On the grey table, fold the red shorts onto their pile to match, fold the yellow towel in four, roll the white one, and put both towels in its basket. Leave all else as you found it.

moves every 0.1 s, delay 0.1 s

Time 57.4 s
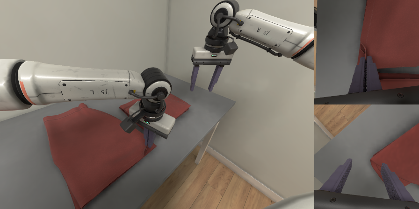C537 R548567360502599513400501506070e601523303 L491598311491599511413487548003e430519273 E480537

L504490495498500498500
L503484494497500497527
L501481494496500497500
L498480494496500497503
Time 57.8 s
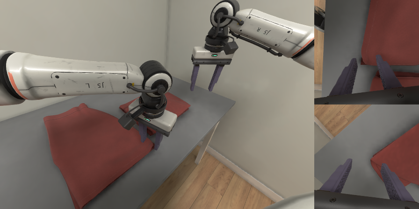C537 R548566360502599513400501506070e601523303 L493593309493599508413490548046e429516272 E480537

L496480496497500497500
L494482496497500498500
L493483497497500498500
L492485498
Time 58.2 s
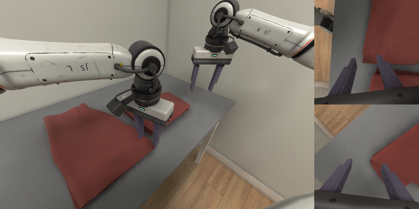C537 R548566360502599513400501506070e601523303 L491585306498600503413496549049e426514271 E480537

L492487499499500499500
L493490499498500499500
L495493500
L496495500
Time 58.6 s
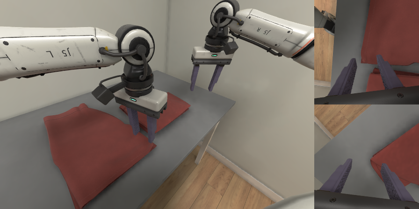C537 R548566360502599513400501506070e601523303 L488579306500600500413500549049e422512269 E480537

hold
L499499500
hold
hold
R498500500 L497500500500497500503
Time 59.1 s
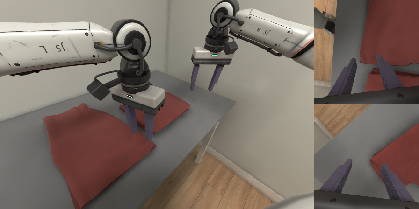C537 R548566360502599513400501506070e601523303 L487577306500600500413500549049e421512269 E480537

R496500500499501501500 L493500500500493499500
R494501500 L488500499501490499500
R492501500499502502497 L485501499501487499500
R489501500499502502500 L483500499501484499500e484495491
